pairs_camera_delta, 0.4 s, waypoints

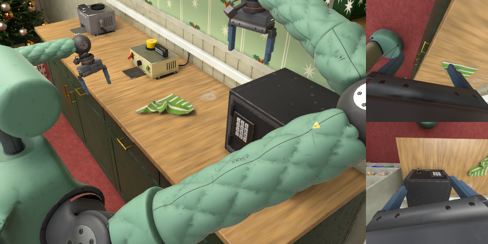R 189 -201 980, 1 80 60, -75 -39 54, 110. L -403 -167 1624, 26 87 42, 72 -47 51, 110. Camera 983, -1 -80 -60

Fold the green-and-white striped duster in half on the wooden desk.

R: position x=+0 y=+0 z=-1 rotation rx=+0.1 ry=+0.0 rz=+0.0 | L: position x=+64 y=+18 z=+45 rotation rx=+7.1 ry=+20.8 rz=+16.3
